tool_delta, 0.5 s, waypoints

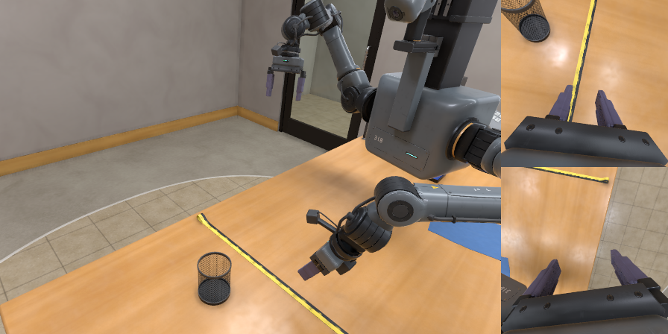R 129 296 1062, -6 98 -21, -91 3 40, 94. L 179 568 555, -34 87 35, 70 -2 72, 44. Base. Camera 669, 3 48 88, 100 -6 0

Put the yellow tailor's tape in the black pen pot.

R500500500 L473477543501501504500 B500500500
